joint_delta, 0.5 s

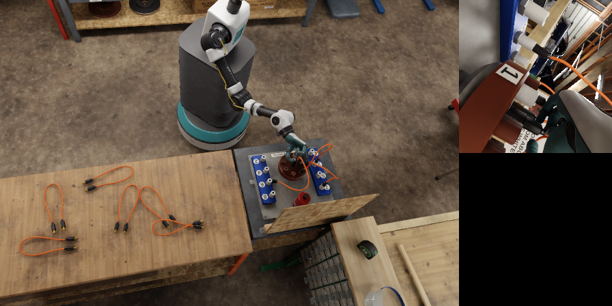R joints 58 16 71 -21 -43 -56, 743 -484 999, 41 -89 -17, 91 42 -1, 14, tips 18 26 106, 17 67 107, 6 42 75, -10 40 67, -22 39 59. Torso joints 202. Base. Camera 738 -1282 2387, -18 42 -89, 83 55 10

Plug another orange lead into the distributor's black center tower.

R491498515496493504499t500501500i500500500m499503505r500500499l500500500 B500500500
